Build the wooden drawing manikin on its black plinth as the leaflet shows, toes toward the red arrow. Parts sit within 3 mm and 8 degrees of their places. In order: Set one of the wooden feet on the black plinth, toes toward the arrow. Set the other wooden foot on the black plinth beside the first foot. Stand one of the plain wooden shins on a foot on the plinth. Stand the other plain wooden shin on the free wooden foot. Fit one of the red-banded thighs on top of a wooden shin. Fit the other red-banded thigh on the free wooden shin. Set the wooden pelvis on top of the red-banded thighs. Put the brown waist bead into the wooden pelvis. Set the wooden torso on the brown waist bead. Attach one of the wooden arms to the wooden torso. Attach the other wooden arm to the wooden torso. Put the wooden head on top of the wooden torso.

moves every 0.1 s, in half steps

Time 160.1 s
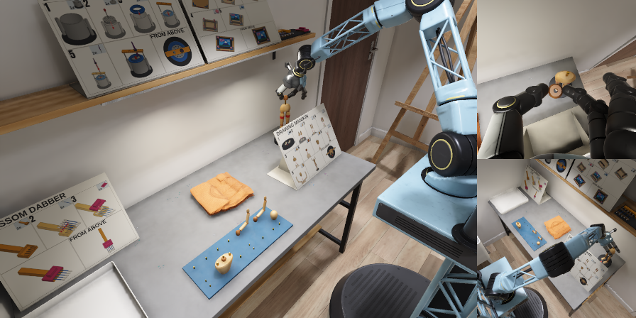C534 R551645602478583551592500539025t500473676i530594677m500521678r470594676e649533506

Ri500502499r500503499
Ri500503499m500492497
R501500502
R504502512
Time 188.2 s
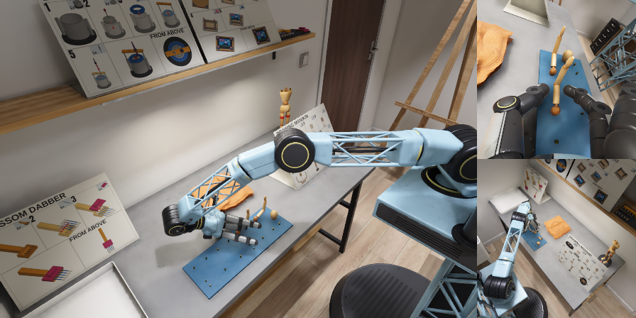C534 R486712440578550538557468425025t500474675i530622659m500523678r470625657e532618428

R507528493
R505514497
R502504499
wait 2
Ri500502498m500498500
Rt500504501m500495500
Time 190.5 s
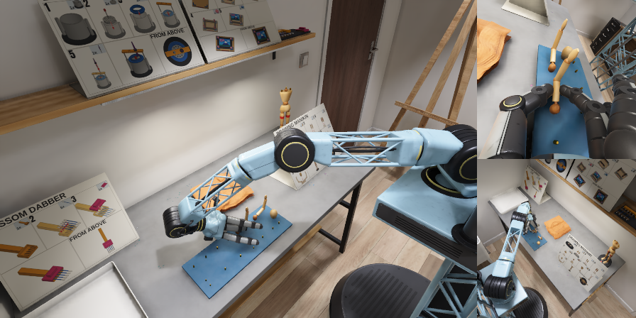C534 R487711439578550538557468425007t500483675i530607670m500514678r470606670e532617428

R500494500i500494503r500492505
Rr500493504
hold
Ri500496502
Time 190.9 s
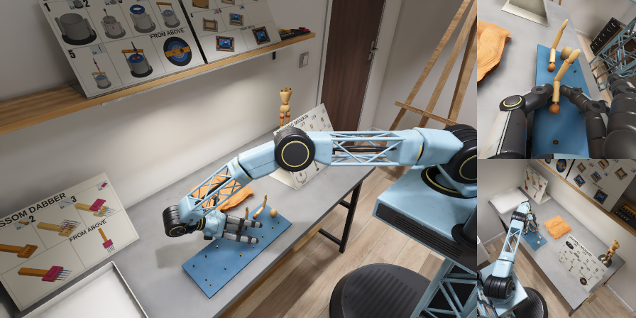C534 R487711439578550537557468424007t500483675i530601674m500514678r470597676e532617428

R501502502497500500500
R500506503494500499500i500495502r500499500
R500508503493500500500
R500510503493500500500
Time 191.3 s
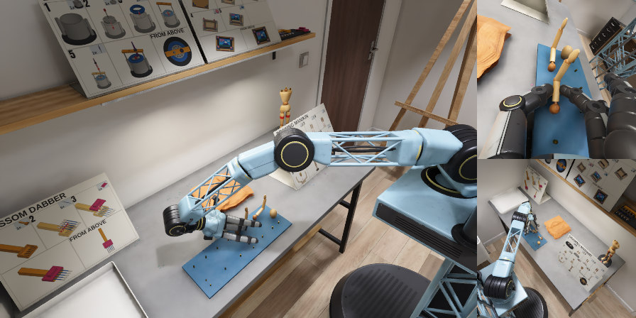C534 R487712439578551536557465426007t500483675i530595676m500514678r470596676e532618429

R500508503493500500500i500499500r500498500
R498508504
R500504503
R500500500498500501500
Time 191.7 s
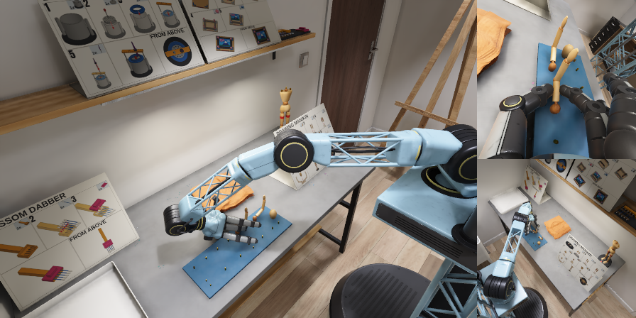C534 R487714440578552534557463426007t500483675i530595676m500514678r470594676e532620430

hold
hold
R502500499502500506500
R503500500502500510500
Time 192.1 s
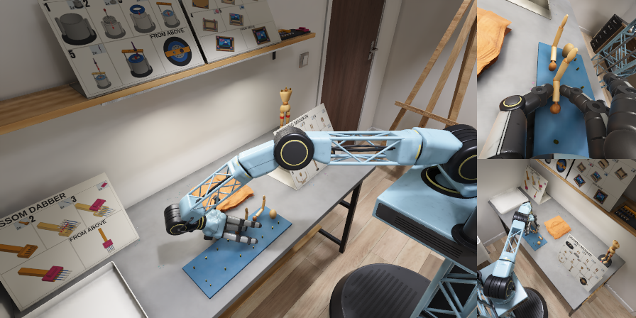C534 R487714440577554534558465426007t500483675i530595676m500514678r470594676e532618431

R503498500501500509500
hold
hold
hold
R500496500
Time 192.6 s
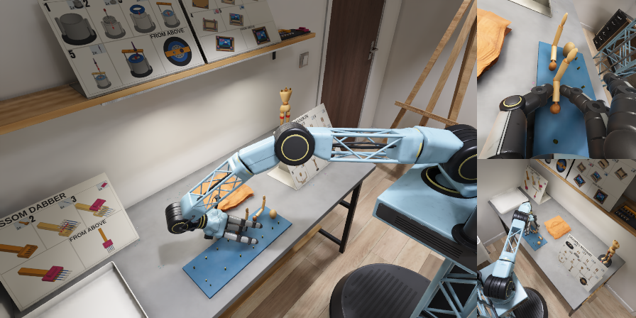C534 R487714440575556534559467426007t500483675i530595676m500514678r470594676e532614431

R500494500
R502490499
R502488499
R500486500
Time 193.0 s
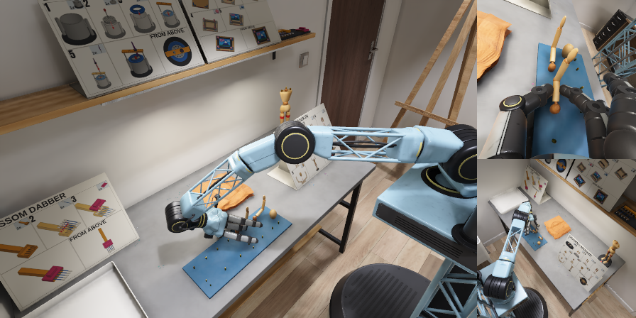C534 R487712440575556534559467426007t500483675i530595676m500514678r470594676e532613432

R500488500
R500488500
hold
hold
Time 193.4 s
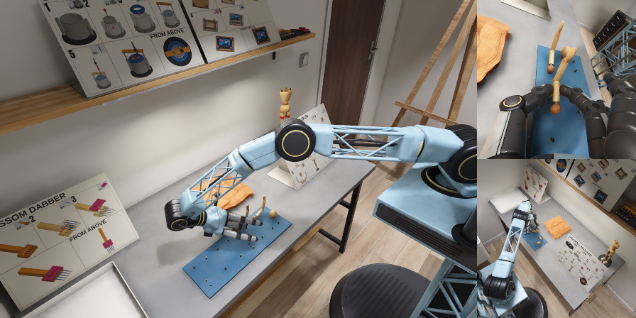C534 R487710440575556534559467426007t500483675i530595676m500514678r470594676e533611432

hold
R501478502500498500500
R503452500500492500500
R507432507500480500500e512420489
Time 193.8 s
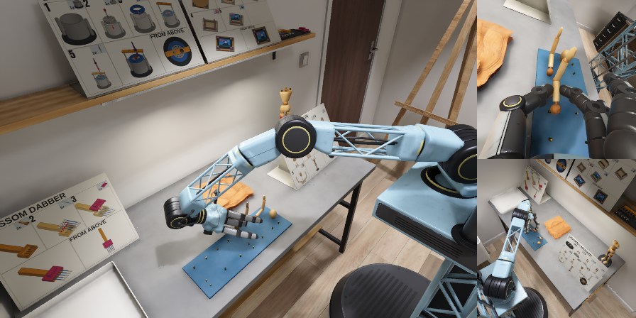C534 R487707440575556535560467427007t500483675i530595676m500514678r470594676e533606432

R514428517500468500500e516402484
R519426528502462499500
R525430536502462499500
R530434543502462499500
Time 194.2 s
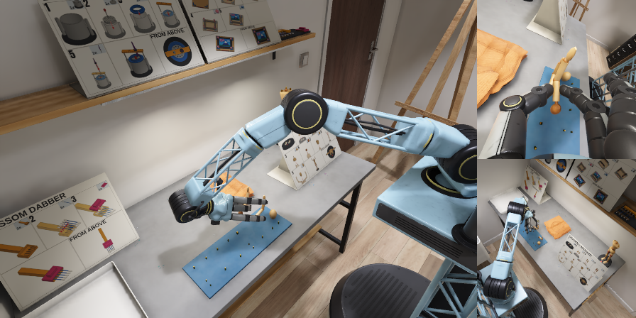C534 R491691446563556554577467445007t500483675i530595676m500514678r470594676e538585430

R532438546502462499500
R532438546502460499500
R530440547500460500500
R532442549500462500500
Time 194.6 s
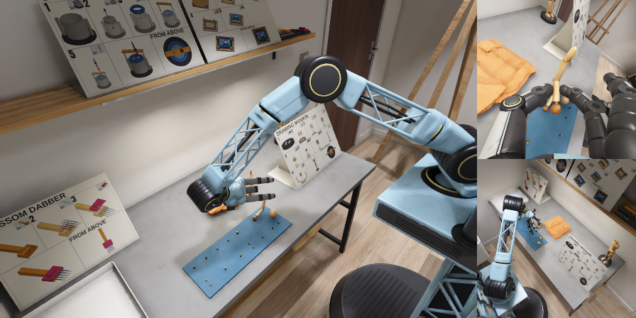C534 R497678456545555570589467468007t500483675i530595676m500514678r470594676e548563432

R534442552502462499500
R532444553502462499500
R533446555502462499500
R534450559502462499500
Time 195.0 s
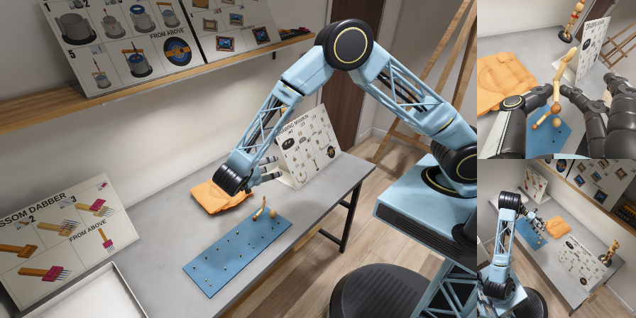C534 R503667468524554581594467494007t500483675i530595676m500514678r470594676e561544435

R532452560501462502500
R532454560501462502500
R534454562500462500500
R533456565500462500500
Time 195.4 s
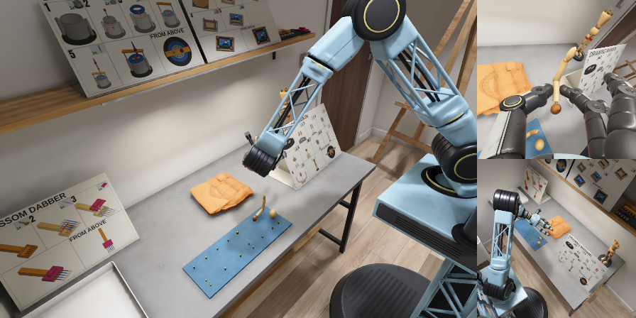C534 R509657481500554584592467521007t500483675i530595676m500514678r470594676e578529438

R533456565501462502500
R535456564501460502500
R533456565501460502500
R533458568501462502500
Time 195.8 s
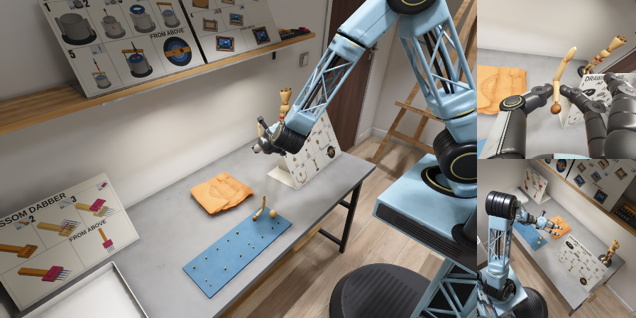C534 R515648495476553582583467546007t500483675i530595676m500514678r470594676e597516441

R533462568500462500500
R529466565500464500500
R526470562501466502500
R522478560501470502500
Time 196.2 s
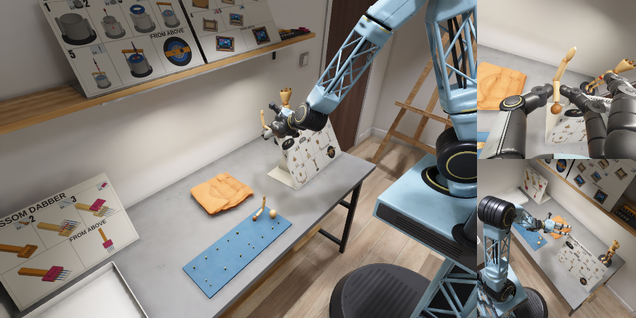C534 R521641508455552573568467565007t500483675i530595676m500514678r470594676e614509443

R520482557500472503500
R518486553500474503500
R517486552500476503500
R513490550498478501500
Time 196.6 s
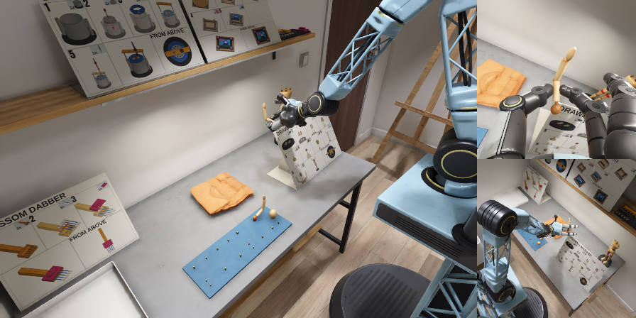C534 R525638519442551563554467577007t500483675i530595676m500514678r470594676e623507448

R513490550498478501500
R513490550501478502500
R514492549501478502500
R512492545500478503500
